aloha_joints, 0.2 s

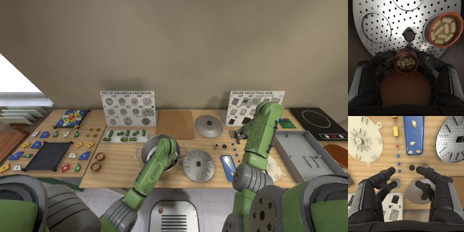R joints 30 -12 81 43 121 146 1, 455 -412 201, 0 0 -100, 0 100 0, 43, tips 18 -30 146, 18 30 146, -18 30 146, -18 -30 146. L joints -31 -31 55 78 135 127 -59, 359 33 56, 0 0 -100, 71 -71 0, 51, tips 19 34 146, 18 -33 146, -18 -34 146, -18 34 146. Torso joints 838. Base. Head 0 49. Camera 110 -1 821, 65 0 -76, 0 -100 0
[-0.534, -0.541, 0.959, 1.356, 2.361, 2.208, -1.034, 0.40, 0.019, 0.034, 0.146, 0.018, -0.033, 0.146, -0.018, -0.034, 0.146, -0.018, 0.034, 0.146, 0.521, -0.217, 1.416, 0.756, 2.117, 2.554, 0.023, 0.34, 0.018, -0.030, 0.146, 0.018, 0.030, 0.146, -0.018, 0.030, 0.146, -0.018, -0.030, 0.146, 0.838, 0.000, 0.000, 0.000, 0.001, 0.861]

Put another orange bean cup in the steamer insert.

[-0.533, -0.549, 0.977, 1.360, 2.348, 2.228, -1.048, 0.41, 0.019, 0.034, 0.146, 0.018, -0.033, 0.146, -0.018, -0.034, 0.146, -0.018, 0.034, 0.146, 0.521, -0.217, 1.416, 0.756, 2.117, 2.554, 0.024, 0.35, 0.018, -0.030, 0.146, 0.018, 0.030, 0.146, -0.018, 0.030, 0.146, -0.018, -0.030, 0.146, 0.838, 0.000, 0.000, 0.000, -0.002, 0.861]
